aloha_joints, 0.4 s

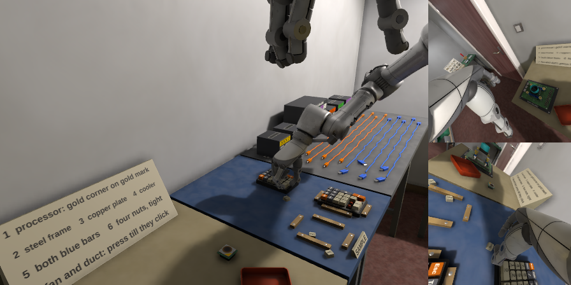R joints -24 57 -13 122 27 -44 28, 401 -453 50, 0 0 -100, 99 13 0, 11, tips 16 32 123, 18 70 124, 6 47 80, -10 43 71. L joints 98 46 -63 85 -108 88 -121, 673 47 521, 0 0 -100, -100 0 0, 104, tips 9 10 133, 25 -112 135, 6 -113 135, -11 -113 131. Torso joints 861. Base. Camera 874 288 542, -28 -89 -36, -95 32 -4
[1.711, 0.800, -1.094, 1.482, -1.892, 1.535, -2.114, 1.00, 0.009, 0.010, 0.133, 0.025, -0.112, 0.135, 0.006, -0.113, 0.135, -0.011, -0.113, 0.131, -0.420, 0.986, -0.218, 2.132, 0.471, -0.763, 0.483, 0.10, 0.016, 0.032, 0.123, 0.018, 0.070, 0.124, 0.006, 0.047, 0.080, -0.010, 0.043, 0.071, 0.861, 0.000, 0.000, 0.000]

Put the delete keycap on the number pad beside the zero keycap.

[1.711, 0.800, -1.094, 1.482, -1.892, 1.535, -2.114, 1.00, 0.009, 0.010, 0.133, 0.025, -0.112, 0.135, 0.006, -0.113, 0.135, -0.011, -0.113, 0.131, -0.400, 0.940, -0.255, 2.059, 0.446, -0.720, 0.452, 0.10, 0.017, 0.031, 0.123, 0.018, 0.069, 0.124, 0.006, 0.047, 0.080, -0.010, 0.043, 0.071, 0.861, 0.000, 0.000, 0.000]
